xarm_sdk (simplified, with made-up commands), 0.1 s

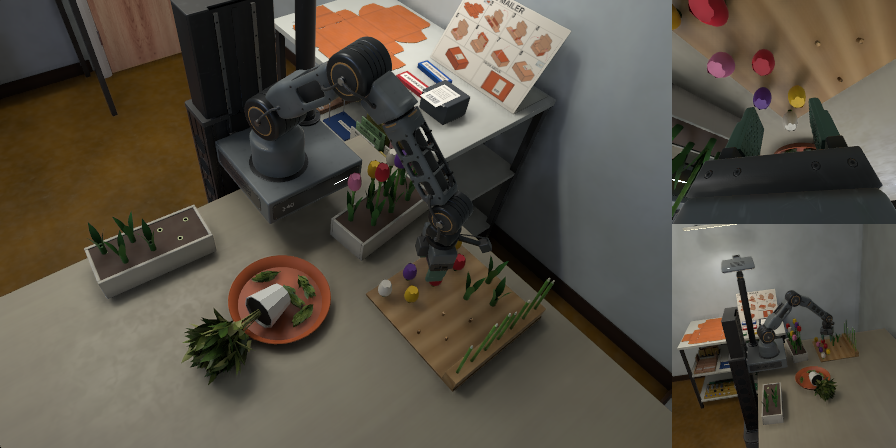R 532 125 140, -1 0 -100, 86 -51 0, 57. Base. Camera 895 -476 1058, -49 41 -77, 59 81 5
arm.set_servo_cartesian([531.9, 124.9, 139.7, -179.7, 0.5, 59.1])
arm.set_gripper_position(520)
base.move(0.0, 0.0, 0.0)

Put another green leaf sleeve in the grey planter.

arm.set_servo_cartesian([570.9, 166.8, 133.6, -179.8, -0.2, 60.1])
